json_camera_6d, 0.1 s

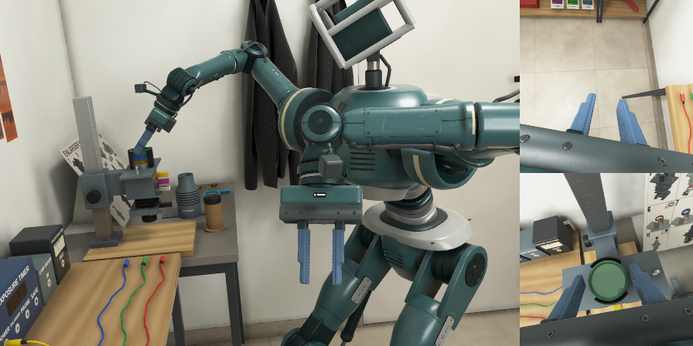R -324 -71 1356, -56 81 18, -7 -27 96, 65. L 82 139 677, -4 97 -23, -98 1 22, 32. Base. Camera 562, -7 -96 -27
{"right": {"position": [-0.324, -0.071, 1.356], "rotation": [-0.822, -0.530, -0.209, -0.072, -0.267, 0.961], "gripper": 0.065}, "left": {"position": [0.082, 0.139, 0.677], "rotation": [-0.217, -0.231, -0.948, -0.975, 0.010, 0.220], "gripper": 0.032}, "base": [0.000, 0.000, 0.000]}

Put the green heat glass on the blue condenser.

{"right": {"position": [-0.324, -0.072, 1.356], "rotation": [-0.822, -0.530, -0.209, -0.072, -0.267, 0.961], "gripper": 0.072}, "left": {"position": [0.082, 0.139, 0.678], "rotation": [-0.216, -0.233, -0.948, -0.975, 0.010, 0.220], "gripper": 0.032}, "base": [0.000, 0.000, 0.000]}
